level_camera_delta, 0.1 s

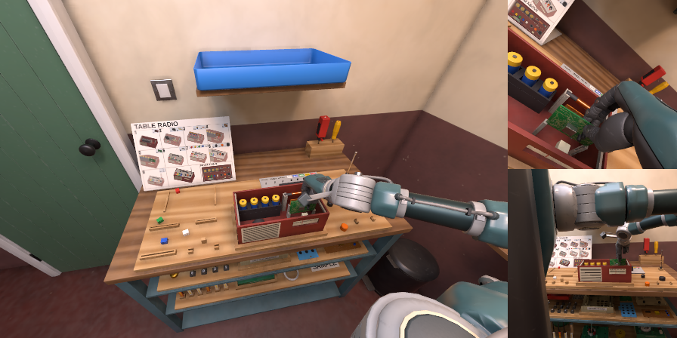R 175 474 409, -3 98 18, -20 -18 96, 0, tips 15 41 123, 23 51 125, 6 51 125, -10 43 56, -22 42 51. Base. Head -31 40. Camera 630, 0 64 77, 100 0 0

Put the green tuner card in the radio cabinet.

R502502502498497502500t504539475i495479489m497478485r500500500l501499501
